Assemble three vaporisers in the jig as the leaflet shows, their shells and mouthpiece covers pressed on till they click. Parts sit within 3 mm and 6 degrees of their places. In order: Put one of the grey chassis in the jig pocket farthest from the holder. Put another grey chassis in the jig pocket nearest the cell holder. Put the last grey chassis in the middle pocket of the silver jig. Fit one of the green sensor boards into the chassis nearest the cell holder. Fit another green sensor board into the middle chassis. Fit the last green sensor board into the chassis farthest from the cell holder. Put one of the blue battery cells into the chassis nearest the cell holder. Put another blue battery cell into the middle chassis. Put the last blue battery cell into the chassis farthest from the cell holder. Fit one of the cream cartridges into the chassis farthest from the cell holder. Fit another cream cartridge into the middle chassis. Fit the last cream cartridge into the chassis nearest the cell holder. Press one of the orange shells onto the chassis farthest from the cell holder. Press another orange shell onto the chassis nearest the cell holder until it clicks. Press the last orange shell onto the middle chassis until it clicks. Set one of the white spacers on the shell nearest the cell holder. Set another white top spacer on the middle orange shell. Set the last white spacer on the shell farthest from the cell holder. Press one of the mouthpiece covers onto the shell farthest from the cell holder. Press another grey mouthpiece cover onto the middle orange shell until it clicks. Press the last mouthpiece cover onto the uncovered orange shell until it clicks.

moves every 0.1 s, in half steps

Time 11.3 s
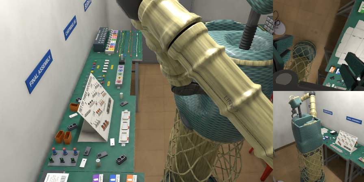C537 R567645302500600500400500500112e498534383

B500500473
R499500502 B500500466
R499500502 B499500460
B499500454
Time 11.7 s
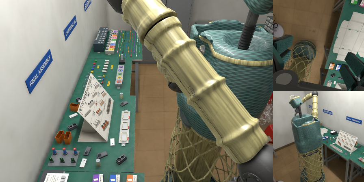C537 R549645307500600500401500511112e490534395

R499498502 B499500447
B499500441
R499500502 B499500437
B499500433
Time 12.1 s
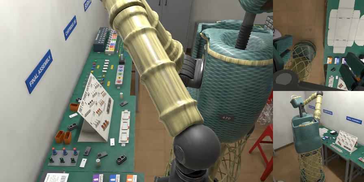C537 R521645321500600500404500529112e480534416

B499500429
B499500425
R500498500 B499500422
B499500420
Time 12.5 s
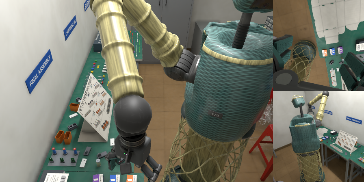C537 R493645341500600500412500548112e472534446

B499500418
B498500417
B498500416
B499500416
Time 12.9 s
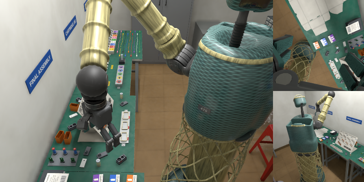C537 R463645378500600500429500571112e471534481

B499500417
B499500419
R502500499 B499500421
B499500423
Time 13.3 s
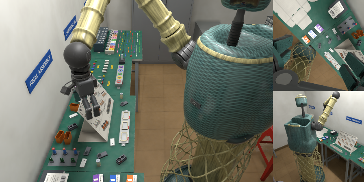C537 R447645411500600500446500584112e479534514

B499500426
B499500430
B499500435
B499500439
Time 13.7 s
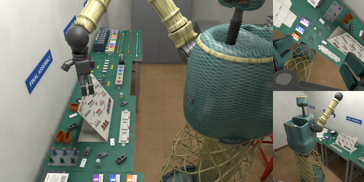C537 R439645451500600500468500595112e493534540

B499500444
B499500450
R502500496 B499500456
B499500462
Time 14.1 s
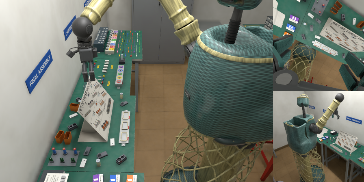C537 R439645473500600500480500598112e506534557

B500500469
B500500476
B499500483
R498500496 B500500490
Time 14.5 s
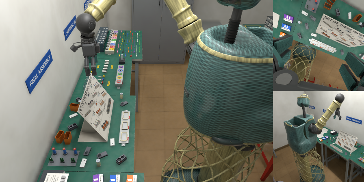C537 R440645486500600500488500599112e513534564

R501498496
hold
hold
hold
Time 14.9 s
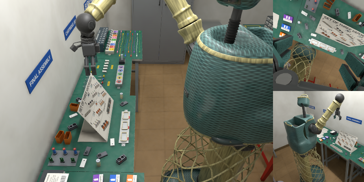C537 R440645486500600500489500599112e514534565

hold
Re497506507
Re485524529
Re475542547
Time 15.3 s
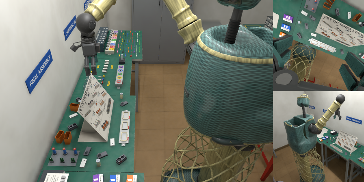C537 R440645486500600500489500599112e512536567

Re470550553
Re468554552
R501500498e469554547
Re469556544
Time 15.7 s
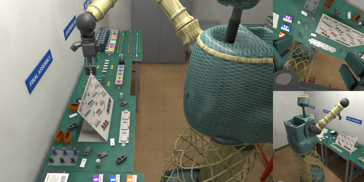C537 R440645486500600500489500599112e506547578

Re470558543
Re471560539
Re471562536
Re471562533
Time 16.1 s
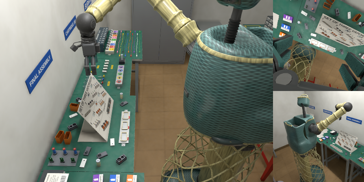C537 R440645487500600500489500599112e499560587

Re477550525
hold
hold
hold
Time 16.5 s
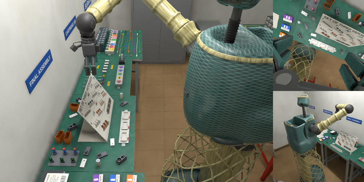C537 R440645487500600500489500599112e497566590

E496501
E479507
E450517
E416529
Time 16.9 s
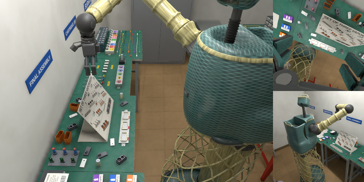C537 R440645487500600500489500599112e497566590

E386539
E366545
E359547
E366545
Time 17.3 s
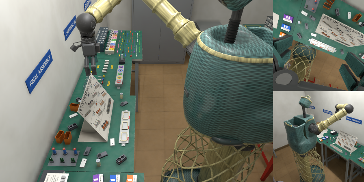C537 R440645486500600500489500599112e497566590

E385539
E416528
hold
hold
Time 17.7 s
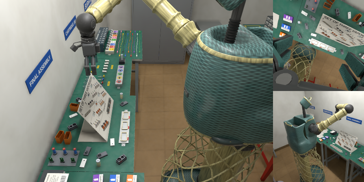C537 R440645486500600500489500599112e497566590

hold
hold
hold
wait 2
R489518504500498500460
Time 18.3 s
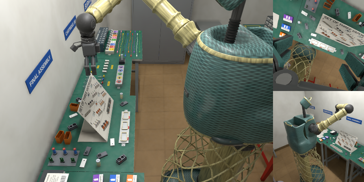C537 R440645486500600500489500599112e497566590

R476538509500494500460
R462556513500492500460e477534501
R451568517500490500460e470542501
R444578522500488500474e470546499
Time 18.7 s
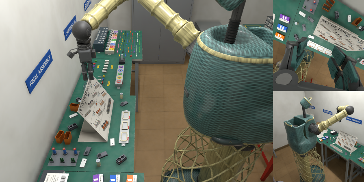C537 R432656489500600500483500599060e492573590

R440580521500486500500e468546495
R436582523500486500500e467546493
R433580522501486502500e467548492
R433580522501486502500
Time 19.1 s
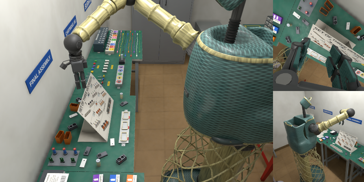C537 R418674495501600500473500596050e484583588

R434582524499486503500
R436582523499486503500e470550488
R439584524501486502500e469554486
R442586523501486502500e471554486
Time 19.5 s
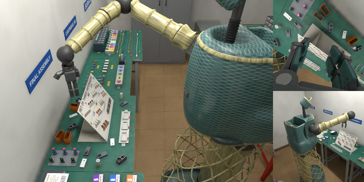C537 R404692500501600500463500593050e477594585

R447590523499486503500e473554485
R450592522499486503500e474554484
R457594521501486502500e474558482
R464598518501486502500e477560485
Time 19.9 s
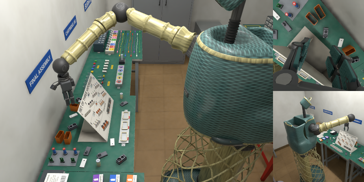C537 R393713506501600500453500588050e471607582

R468600517499486503500e479558485
R474602517499486503500e482560486
R480602514501486502500e483562483
R485600510501488502500e484558481
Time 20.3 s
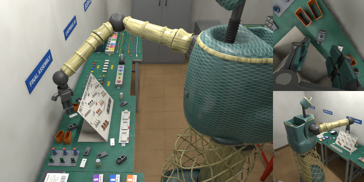C537 R387735510501600500444500583050e467621578

R489594504499488503500e486554482
R493584503499490503500e489548483
R496572501501492502500
R498558501501492502500e493538488
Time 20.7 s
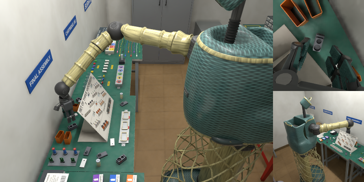C537 R385754511500600500438500578050e464631573

R499550498e497536493
R502538499500498500500
R502526499
R500512500
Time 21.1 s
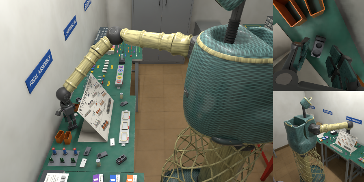C537 R385763511500600500436500577050e463638572

hold
hold
hold
hold
R503514501
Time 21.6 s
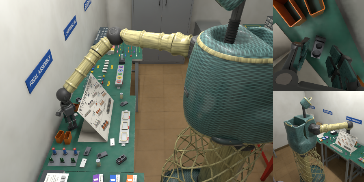C537 R385764511500600500436500577050e463638571

R505528502
R505534502
R502530499
R502520499
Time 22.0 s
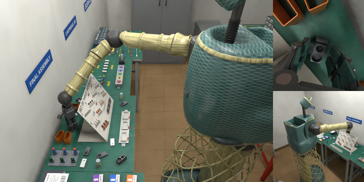C537 R386771511500600500436500577050e463641570

R502508499
R500502500
hold
hold
R499498498500500500469
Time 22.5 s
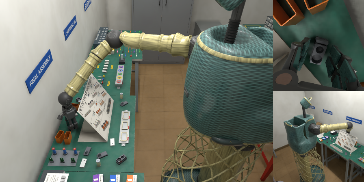C537 R386772512500600500436500577050e462642569

hold
R502498499
hold
hold
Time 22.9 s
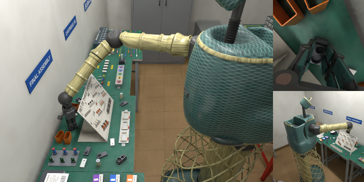C537 R386772511500600500436500577026e462642569

hold
R500496500
R500478500500506500490e504492511
R500454500500514500500
R502430499500524500500
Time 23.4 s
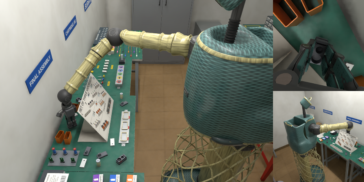C537 R386765512500600500442500581026e463639571

R504414499500530500500e508444520
R501402497500532500500e511438522
R502398499500536500500e513438523
R504396500499538498500e515438522
